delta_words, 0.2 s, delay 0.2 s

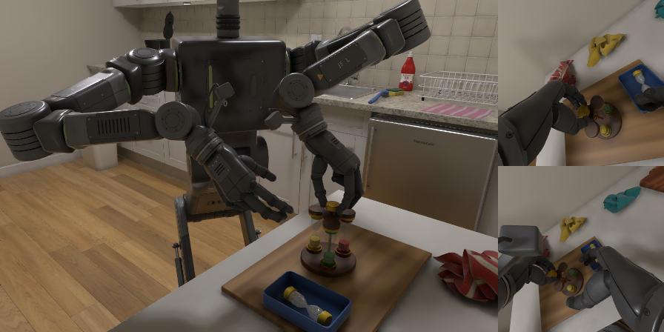R 52 288 625, 76 55 35, 20 31 -93, 80, tips 15 -1 124, 24 94 125, 7 94 125, -10 40 66, -22 39 60. L 162 318 645, 0 100 1, -83 0 55, 19, tips 15 -31 124, 24 -65 125, 6 -64 125, -10 -41 58, -21 -41 53. Base. Camera 463, 0 35 94, 100 0 0

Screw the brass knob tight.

R right 1 tipaway 0 open 1t500500500i500500500m500500500r500500500l500500500 L right 2 down 3 away 1 cw 54 tipleft 1 close 15t503479493i498510497m500509497r499499498l500498498 B500500500
